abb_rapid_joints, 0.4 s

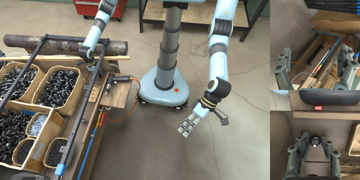R joints 3 29 72 34 -79 -103, 355 -448 7, -3 9 -100, 100 6 -3, 27. L joints 39 -3 54 20 -58 -132, 701 136 187, 55 -34 -76, 59 -49 64, 104. Torso joints 555. Camera 990 3 938, -51 -16 -84, -21 98 -6
T_ROB_R: MoveAbsJ [3.1,28.8,71.7,34.3,-79.0,-103.2], vmax, fine, tool0;
T_ROB_R: g_MoveTo 27.4;
T_ROB_L: MoveAbsJ [38.5,-2.8,53.9,20.3,-57.8,-132.2], vmax, fine, tool0;
T_ROB_L: g_MoveTo 104.0;
Set_torso [554.5];

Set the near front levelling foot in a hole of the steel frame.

T_ROB_R: MoveAbsJ [3.1,28.7,71.4,34.4,-78.8,-103.3], vmax, fine, tool0;
T_ROB_R: g_MoveTo 18.0;
T_ROB_L: MoveAbsJ [50.8,-4.7,47.4,29.7,-83.9,-120.2], vmax, fine, tool0;
